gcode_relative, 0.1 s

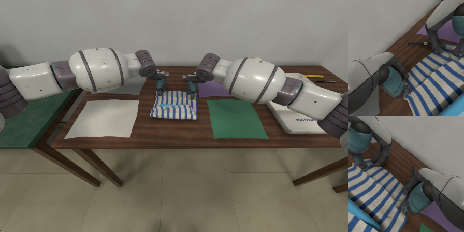R 845 -100 820, -3 1 -100, 99 14 -3, 24, tips 22 36 152, 30 79 154, 6 82 153. L 868 77 820, -3 1 -100, -97 25 3, 24, tips 22 -37 152, 30 -81 153, 6 -81 154. Base. Head 0 49. Camera 231 0 1323, 66 0 -75, 0 -100 0

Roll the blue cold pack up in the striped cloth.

T1 G91 G1 X0.2 Y0.4 Z2.2 A-0.2 B1.7 C-0.5 S19.4
T1 M100 (thumb) -0.4 -2.3 0.6
T1 M100 (index) 0.0 1.0 0.2
T2 G91 G1 X0.2 Y-0.3 Z2.0 A0.5 B1.3 C0.2 S19.6
T2 M100 (thumb) -0.5 1.4 1.3
T2 M100 (index) 0.0 -1.5 0.2
